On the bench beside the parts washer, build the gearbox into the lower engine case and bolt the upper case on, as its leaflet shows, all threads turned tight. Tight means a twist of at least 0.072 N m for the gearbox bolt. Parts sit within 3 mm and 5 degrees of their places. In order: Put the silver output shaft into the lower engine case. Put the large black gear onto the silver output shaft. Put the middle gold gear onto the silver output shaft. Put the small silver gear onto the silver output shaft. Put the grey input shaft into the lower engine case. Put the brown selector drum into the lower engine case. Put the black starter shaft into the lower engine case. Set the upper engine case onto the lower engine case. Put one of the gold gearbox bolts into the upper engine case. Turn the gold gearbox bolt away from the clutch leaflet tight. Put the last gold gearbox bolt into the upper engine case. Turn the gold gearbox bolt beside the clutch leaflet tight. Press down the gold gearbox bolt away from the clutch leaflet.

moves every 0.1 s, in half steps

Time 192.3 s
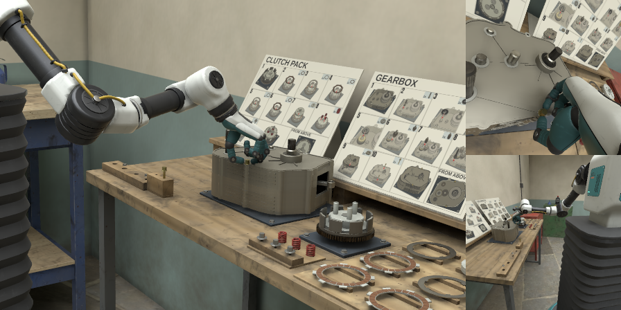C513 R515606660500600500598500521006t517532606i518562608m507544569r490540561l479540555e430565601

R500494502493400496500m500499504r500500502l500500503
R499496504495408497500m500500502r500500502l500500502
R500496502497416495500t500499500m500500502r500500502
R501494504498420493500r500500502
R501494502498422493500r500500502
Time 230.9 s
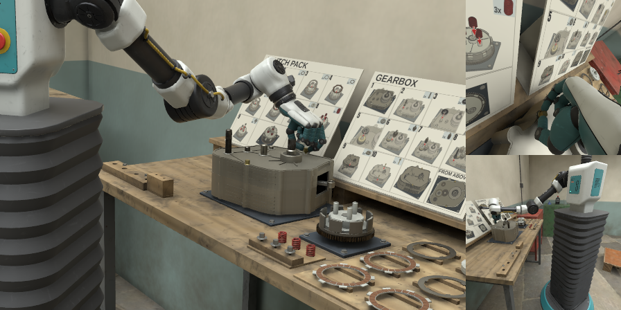C513 R553604693500600500590500456002t516534607i519557609m507545562r490543556l478542551e481564638

R500496498502396500500t500497500i499503500
R500496498502382500500t500501500i499503500m500500501
R500494498502374500500t501502500i500503500m500499505r500500503l500500503
R500494500502376500500i500502499m500498507r500498506l501498505
R500494502502388500500i500500499m500498507r500496505l501498506
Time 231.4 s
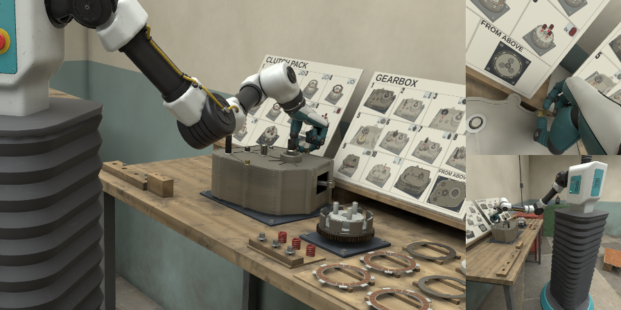C513 R554605693500600499582500557006t517532607i518562608m507544567r490542559l478541554e492569611

R497494503502398500500m499500506r500498505
R497494503502406500500r500499503
R500494502502414500500m500500502l500500502
R500494500501418502500m500500502r500500502
R500494500501430502500l500499501
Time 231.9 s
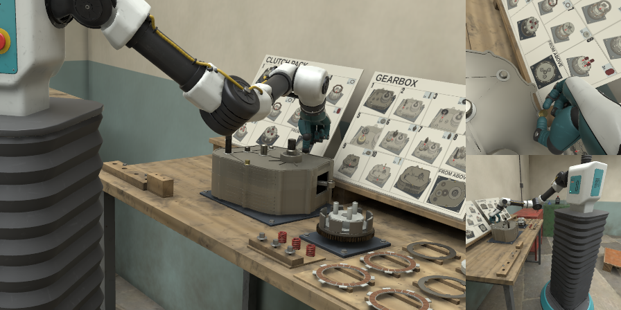C513 R554605693501600499521500598005t517532607i518562608m506543573r490540565l479540559e502559606

R498494501502458500500
hold
hold
hold
R499494498500498500500t501505500i501495500
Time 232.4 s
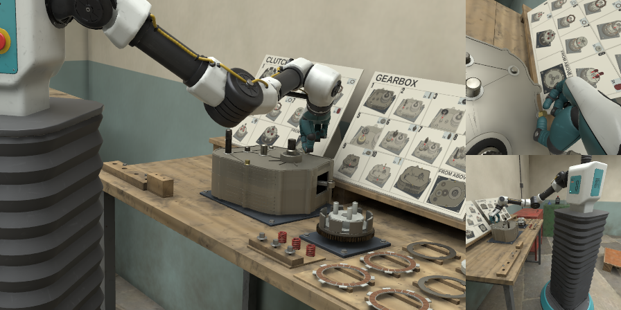C513 R554604693500600500496500600005t517532607i518562608m506543574r490540566l478539559e504557610

R499496498500496500500
R499496498500502500500i500495500
R496496499500514500500t500497499i500495500
R497498497500542500500t500501498i500497498
R497498497500566500500t501508494i502492494m500500497r500501498l501501498
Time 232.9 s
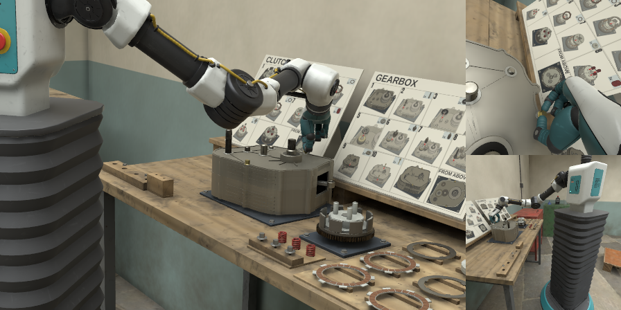C513 R554604693500600500507500600001t517534606i518557608m506543574r490540566l478539559e503558607

R497498495500580500500t502515492i503487491r500500497
R497496497500586500500t502514492i503486491m500500497r500500497l501500497
R495496497500592500500t501515492i503484490m500500497r500500497l500500498
R494496499500598498500t501515492m500500497r500500497l500500498
R494496499500610498500m500500497r500500497l500500498
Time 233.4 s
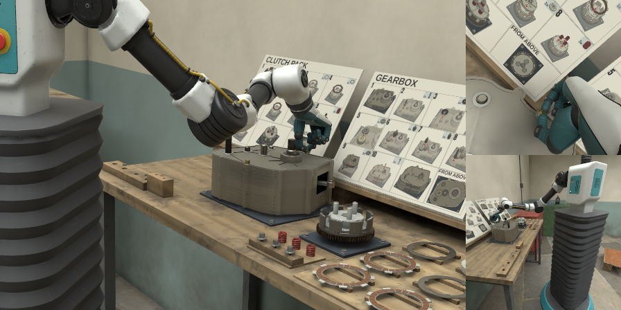C513 R554604693500600501574500567000t518536606i519557608m506543569r490540561l479540556e494568607

R494498500498620500500m500500497r500500497l501501498
R496498501498626500500
R496498501498622500500m500500497r500501498l500501498
R497498503498608500500
R497496503498596500500
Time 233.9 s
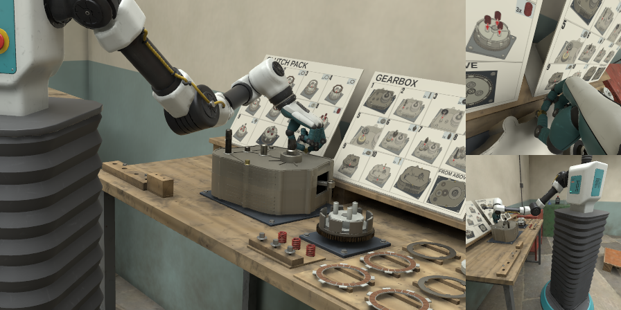C513 R553605692500600500596500472000t517536606i519557608m506543565r490541558l479541552e482566634

R498496501500570500500t502515491i503484489m500501498r500501498l500501498
R500496502500538500500
hold
Rm500501500r499502499
hold
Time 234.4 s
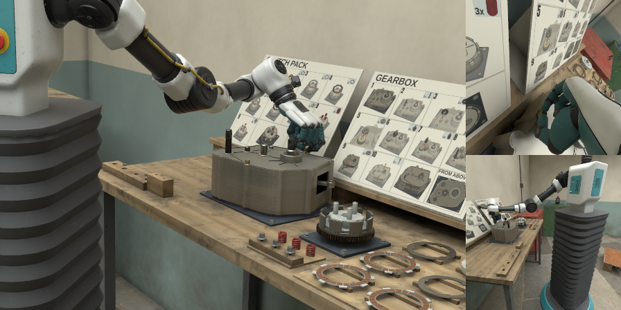C513 R553605693501600500582499443000t517536606i518556608m506545563r490543556l478542551e481559644

Rt502512494i503488492r500501500
R498496500t501504498i501495498r500499500
R498496500500494502500t500499500i500501500m500499500
R499496498500466502500t500496501i500503500r500499500
R499498498500434502500t500496500i500504499
R499498496500412500500i500503500
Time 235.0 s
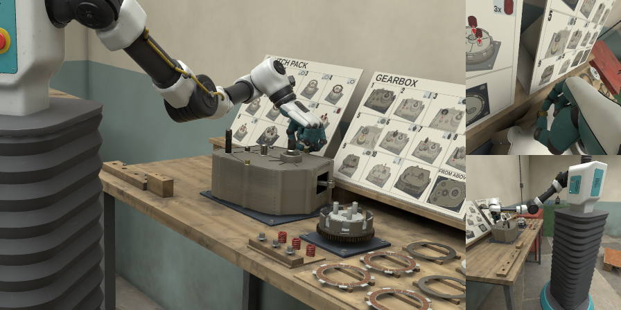C513 R553605693500600500593500462004t517532606i518559608m506544563r490542556l478542551e481564637

R499494496502396500500t500500499i499503500m500500503r500499502l500498502
R499494498502382500500t500501500m500500506r500499506l500499503
R500496500500374500500m500500506r500499505l501498506
R500496502500376500500m500500506l500500504
R500496502502386500500t501500500m500500502r500500502l500500502
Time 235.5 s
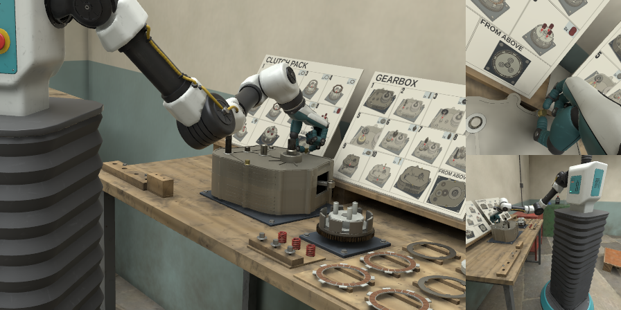C513 R554605692500600499582500557006t517532606i518562608m506544570r490540561l478540556e492569611

R498494501501398502500m500500502r500500502l500500502
R498494501501406502500m500500502r500500502
R500494502501412502500r500500502
R500496502501416502500m500500502r500500502l500500501
R500494502501430502500m500500502r500500502
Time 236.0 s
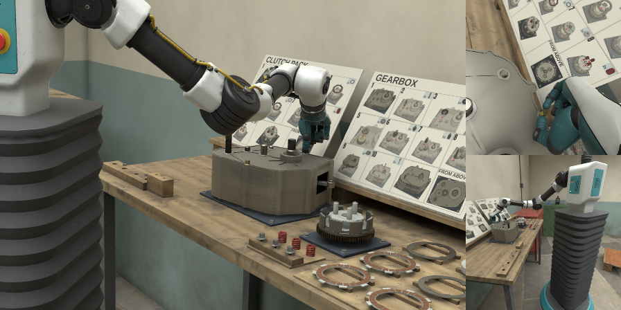C513 R554605693500600499514501599006t518532606i518563608m506543573r490540564l478540558e502559607

R498494501502460500500l501500501
R496496499502486500500
Rl500499501
Rl500499501
R498494500t500503501i501496500
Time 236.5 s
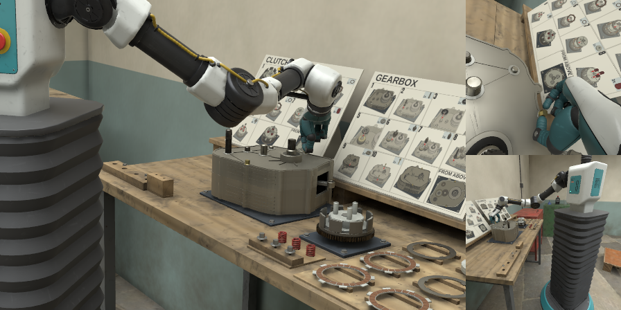C513 R554605693500600500496500600006t518532606i518563608m506543574r490540566l479539560e504557610

R498494500500508500500t500504500i501495500
R498496500500516500500t500504500i501495500
R497496497500520500500i501495500
R497496497500520500500t500498499i500498499
R497498497500538500500t501505496i501493495m500500498r500500499l500501498
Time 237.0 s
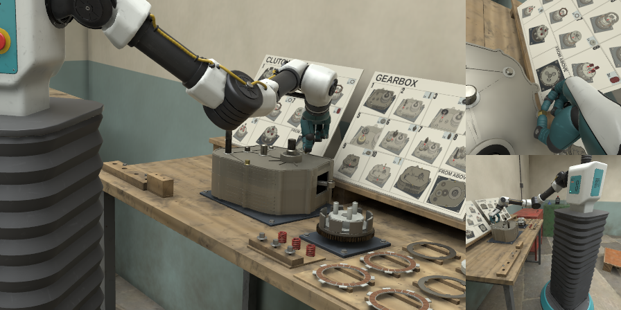C513 R554604693500600500508500600001t518535607i519558609m506543574r490540566l479539560e503558607

R497498497500562500500t501512493i502487491m500500497r500500497l501500497
R497496497500578498500t502515492i503485490m500500497l501500497
R495496497500586498500m500500497r500500497l501500497
R494496499500594500500t502515492i502484490m500500497r500500497
R494496499498604500500m500500497r500500497l500500498
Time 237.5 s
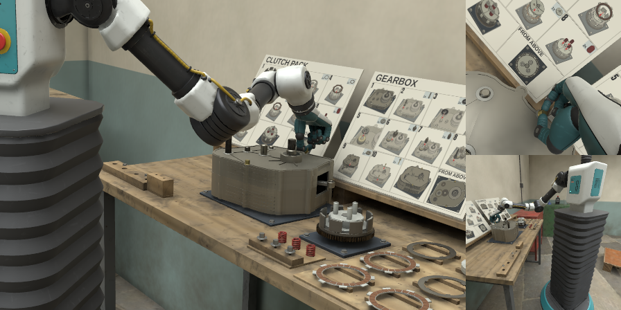C513 R554605693500600501567500574000t518536606i519557608m506544570r490540561l479539555e496567606

R496496499498612500500m500500497r500500497l500500498
R496498499498616500500
R496498501500620500500m500500497r500501497l500501498
R496498501498614500500
R498496501498602500500m500500497
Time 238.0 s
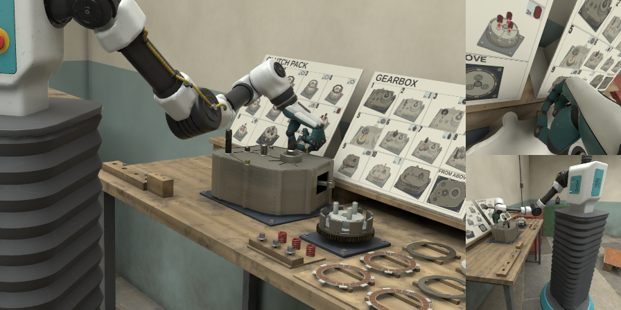C513 R553605692500600501599501483000t518536606i518556608m506544565r491541557l479540552e482568631

R498496501498590500500t502515491m500501498r499501499l500501499
R498496501498560500500
R498496501498526500500
R500496502500506500500r500502499l500501499
hold
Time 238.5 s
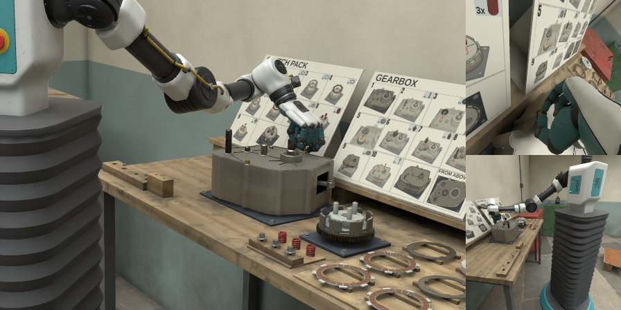C513 R553605692501600500582499443000t517536606i518556608m506545563r490542556l478541551e481559644

hold
R498496500t501510495i502490494
R498496500500494500500t500502499i500498499r500499500
R499496498500466502500t500498500i500502500
R499496498500434502500t500496501i499504500
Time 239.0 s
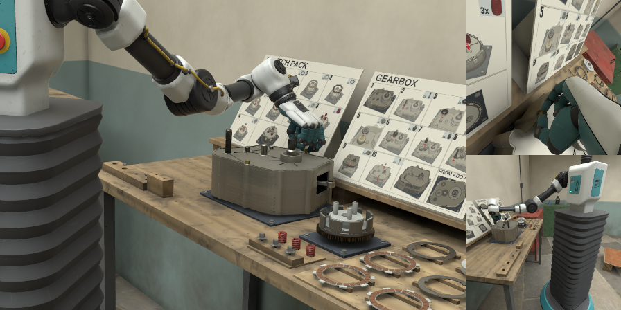C513 R553605693500600500587499450001t517535606i518557608m506545563r490542556l478542551e481561642

R499498496500412500500t500496502
R501496496502396500500t500497500i500502500
R500496498502384500500t500500499i500502499m500499504r500499504l500498503
R500494500500374500500m500498507r500499503
R498496501500376500500i500501500m500499507r500499507l501498506
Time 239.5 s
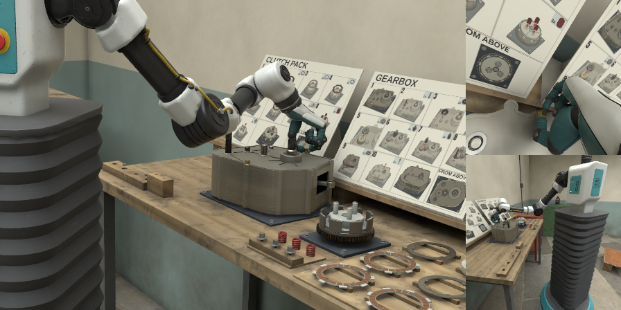C513 R554605692500600500592500538005t517532606i518562608m506543567r490541559l478540553e489570615

R498494501501386502500m500500506r500499505l501500504
R500496502501396502500m500501504r500500503l501500502
R500494502502406500500m500500502r500500502l500500502
R500496502502414500500m500500501r500500502l500499502
R498494501501418502500m500500501l500500502
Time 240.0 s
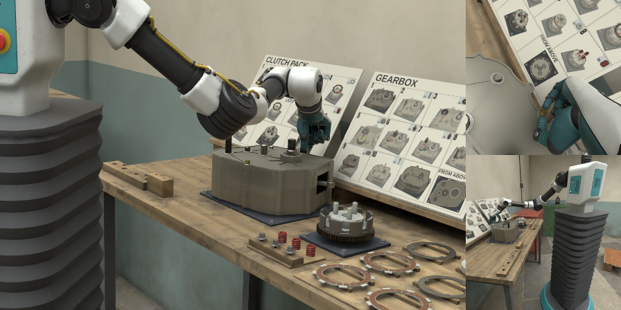C513 R554605693501600499528501596005t517532606i518562608m507543573r490541564l479539558e501561605

R498494501501430502500r500500502l500500501
R498494501502460500500
R498496500502486500500
hold
hold
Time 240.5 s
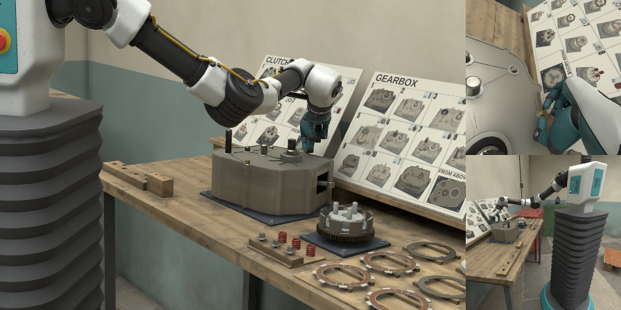C513 R554605693500600500496500600005t517532606i518562608m507543574r490540566l478539559e504557609

R498494500500508500500t500503501i500496500
R498496500500514500500t500504501i500495500
R496496499500516500500t500504500i500495500
R497496497500520500500t500498500i501495500
R497496497500542500500i500499499
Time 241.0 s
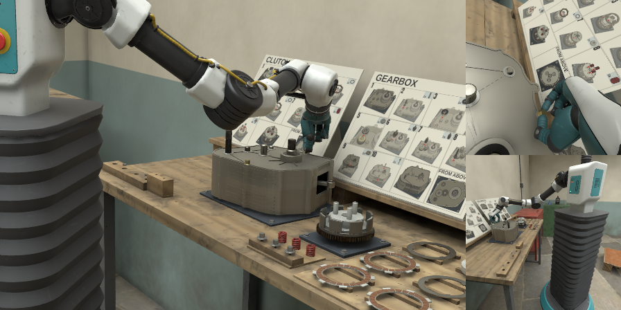C513 R554604693500600500508500600001t517535607i518557609m507543574r490540566l478539559e503558607

R497498497500566500500t501505497i501494496m500500499r500500498l501500499
R497498497500580500500t502512493i503488492m500500497r500500497l501500497
R497496497500590500500t502516491i503485490
R495496497500596500500m500500497r500500497l501500497
R494496499499606498500t501515491i503484490m500500497r500500497
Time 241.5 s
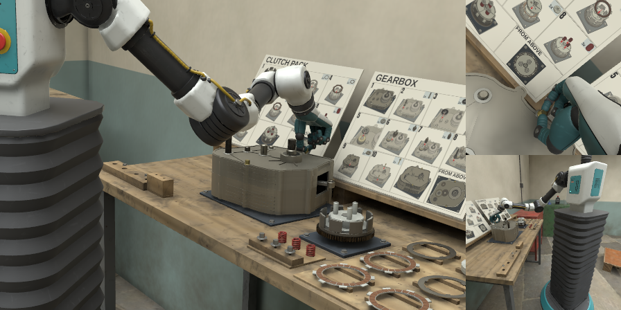C513 R554605693499600501570500572000t518536606i519557608m507543571r490540563l479539556e495567606

R494496500498612500500i503484490m500500497r500500497l500500498
R496496501498620500500m500500497r500500497l500500498
R495496503500620500500m500500497l500500498
R495496503498612500500t501516491m500500497r500501497l500501498
R497496503498600500500
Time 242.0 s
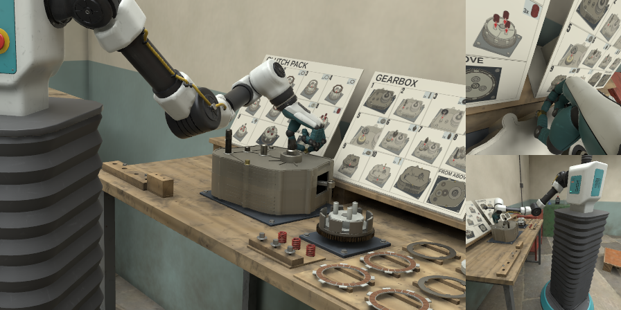C513 R554605692500600501599500489000t518535606i519556608m507543566r491540559l479539553e482568631

R497496503498586500500m500501498r499501498l500501499
R499496504500554500500
hold
Ri504484489m500501499r500501499l500501499
R500496502500500502500
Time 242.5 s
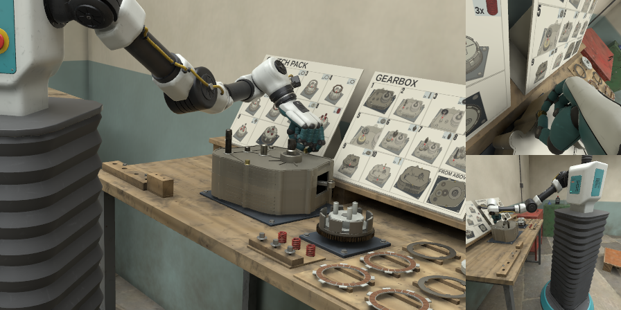C513 R553605692501600500582499443000t517536606i518556608m507544564r490541557l478541552e481559644

hold
hold
R500496502t502508496i502491495
R498496500502494500500t500499500i500499500
R500496500502466500500t500498500i500502500
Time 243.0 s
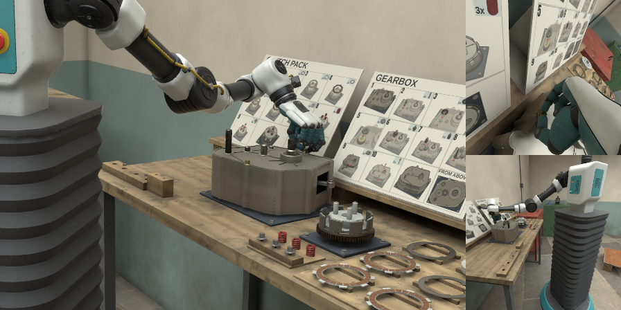C513 R553605692501600500583499444001t517535606i519556609m507545563r490542556l478542551e481559644

R500496500500434502500t499496500i499504500
R499496498500412502500t500497500
R499496496500396502500
R499496496500382500500t501501500i500503499m500499505r500500503l500498504
R500496500502374500500t501501500m500500506r500499504l500499503
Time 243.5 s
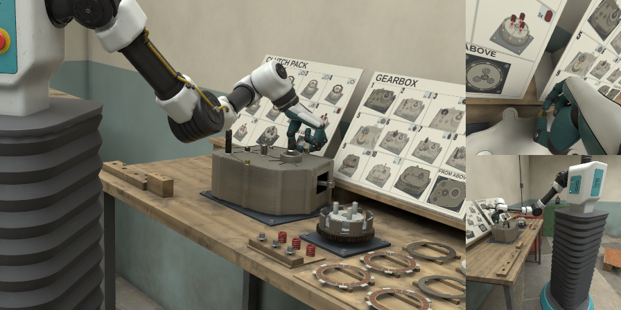C513 R554605692500600499598500518006t517531606i518561608m507545564r490542557l478541552e486570621

R500496502502376500500m500500506r500498507l501498506
R498496501502386500500m500500505r500499505
R498494501501398502500m500499505r500500504l500500503
R498494501501408502500r500500502l500500502
R500494502501414502500r500500502l500500502
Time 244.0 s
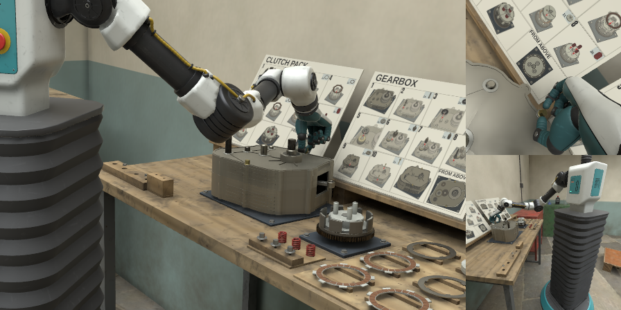C513 R554605693500600499542501591006t517532606i518563608m507544573r490541565l478539558e500563604

R500496502502416500500i500499500
R500494502502430500500
R498494501501460502500
R496496499501486502500
hold
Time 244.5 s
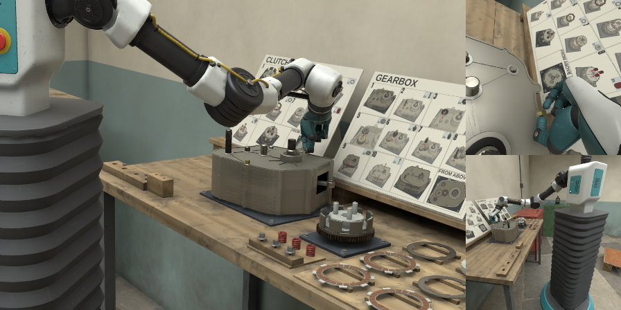C513 R554605693500600500496500600006t517532606i518562608m507544574r490541566l478539560e504556610

hold
R496496499500500500500t500503500i500497500
Rt500505500i500495500
R496496499500504500500
R496496499500514500500t500501500i500495500
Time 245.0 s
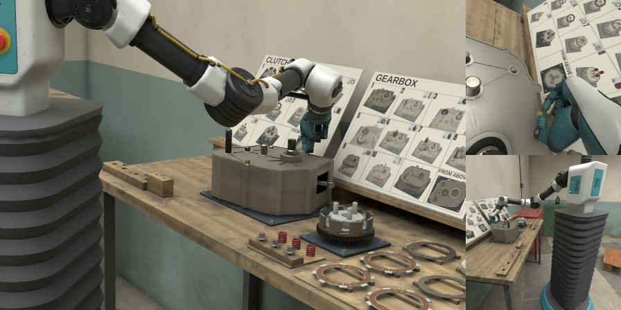C513 R554605693499600500497500600001t517535607i518558608m507544574r490541566l478539560e504557610

R497496497500540500500t501501498i501497498
R497498497498566500500t502507495i502492495m500500498r500500498l501500498
R497498497499580498500t502514491i503487491m500500497r500500497
R495496497500588498500t502514492i503486491m500500497r500500497l501500497
R495496497500594498500t502516492i503485491m500500497r500500497
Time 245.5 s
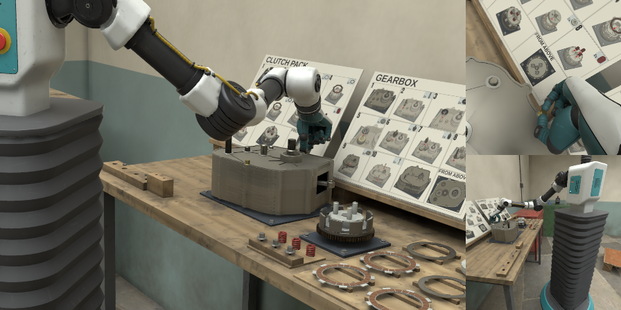C513 R554605693500600500549500587000t518536605i519557607m507544571r490540563l479539557e499564604

R494496499500602500500m500500497r500500497l501500498
R494496499500612500500m500500497r500500497l500500498
R496498501500620500500m500500497r500500497l500500498
R496498501498626500500
R496498501498620500500t502515491m500500497r500501497l500501498
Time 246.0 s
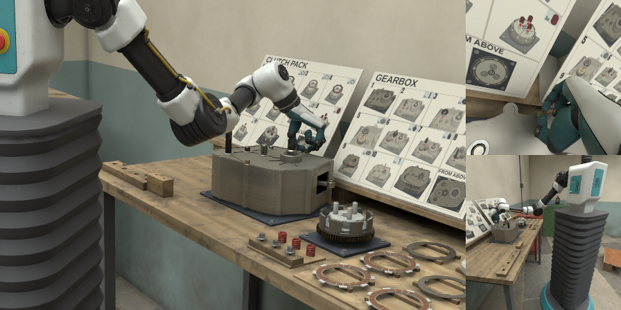C513 R554605692500600501600500508000t518536606i518557608m507544566r490540559l479539554e485570623

R497496503498606500500
R497496503498594500500
R500496502498566500500i503485490m500501498r499501499l500501499
R500496502498534500500
hold
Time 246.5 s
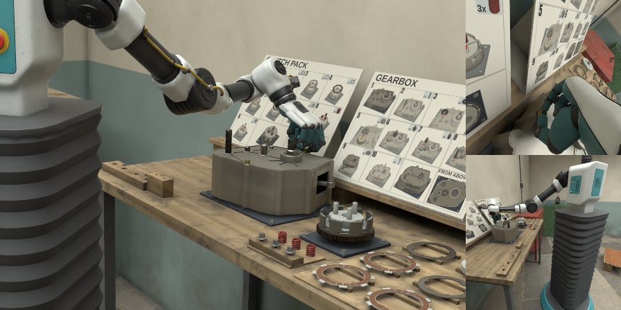C513 R553605692501600500582499443000t517536606i519556608m507545563r490542557l478541552e481559644

Rr500501499l500501499
hold
Rt502511494i502489493
R500496502t500503498i500496498l500499500
R498496500501490502500t500499500i499501500r500499501l500499501
